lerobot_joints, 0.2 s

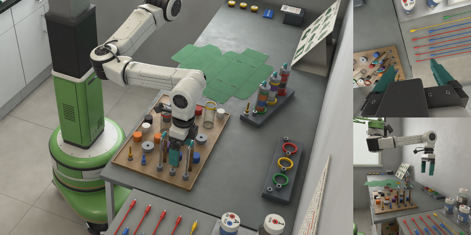R joints 102 80 -81 100 82 -101 -3, 609 -485 1125, 0 0 -100, -1 -100 0, 94. Torso joints 549. Base. Camera 930 -1435 2121, -26 71 -65, 92 38 6
{"j1.pos": 101.8, "j2.pos": 80.2, "j3.pos": -80.8, "j4.pos": 100.4, "j5.pos": 81.8, "j6.pos": -101.0, "j7.pos": -2.6, "grip.pos": 100, "t1.pos": 549.3, "forward.pos": 0.0, "left.pos": 0.0, "turn_left.pos": 0.0}

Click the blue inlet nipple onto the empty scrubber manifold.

{"j1.pos": 105.7, "j2.pos": 81.5, "j3.pos": -84.5, "j4.pos": 104.7, "j5.pos": 82.9, "j6.pos": -97.7, "j7.pos": -2.1, "grip.pos": 57, "t1.pos": 549.3, "forward.pos": 0.0, "left.pos": 0.1, "turn_left.pos": 0.0}
